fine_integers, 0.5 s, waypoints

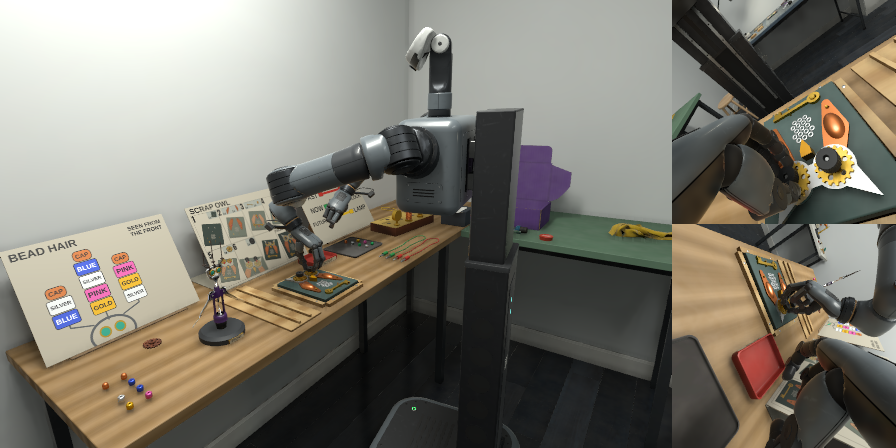R 520 -204 918, 44 1 -90, -8 100 -3, 29, tips 17 15 108, 27 77 109, 6 44 74, -13 40 67. L 456 71 853, 0 -1 -100, 100 6 0, 16, tips 19 -32 123, 25 -66 124, 6 -63 124, -14 -43 56. Base. Camera -271 1170 1378, 47 -84 -28, -88 -48 -4
51994,-20441,91829,-1155,26875,-97,2859,1695,1537,10803,2674,7707,10922,560,4386,7443,-1311,4024,6661,45643,7094,85331,21526,22802,-141,1563,1898,-3248,12280,2524,-6591,12422,560,-6330,12418,-1360,-4318,5592,0,0,0

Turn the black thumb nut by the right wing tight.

51982,-20388,91866,-1158,26873,-101,2849,1698,1518,10801,2637,7716,10916,560,4321,7365,-1324,4054,6642,45675,7111,85342,21530,22756,-119,1925,1872,-2972,12314,2533,-6838,12445,560,-6567,12437,-1349,-4322,5584,-5,1,-4
